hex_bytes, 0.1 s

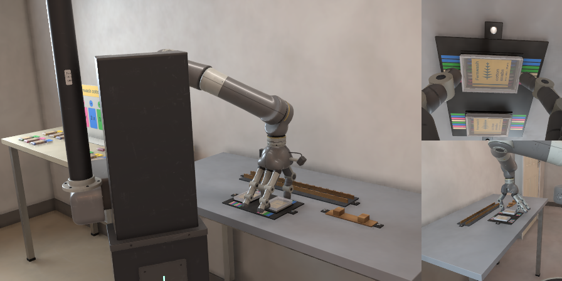R 183 543 1374, -1 100 -1, -71 -2 -70, 82, tips 0 -55 176, 30 118 163, 0 50 178, -30 119 162. Base. Camera 580, -1 24 97, 100 5 0

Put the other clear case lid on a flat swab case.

8037F47FC8187F67FB7598007E680080080080080081A8008007F6819800800800
